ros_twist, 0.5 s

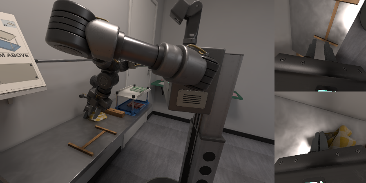R 665 -114 17, 42 -4 -91, 15 -98 11, 2. L 484 147 180, 41 -13 -90, -86 27 -43, 24. Base. Camera 216 726 487, 10 -96 -28, -99 -12 7

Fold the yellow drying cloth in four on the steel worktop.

right_twist: {linear: {x: -0.010, y: 0.002, z: 0.033}, angular: {x: 0.09, y: -0.01, z: -0.01}}
right_gripper: {position: 0.003}
left_twist: {linear: {x: 0.000, y: 0.000, z: 0.000}, angular: {x: 0.00, y: 0.00, z: 0.00}}
left_gripper: {position: 0.024}
cmd_vel: {linear: {x: 0.000, y: 0.000}, angular: {z: 0.000}}
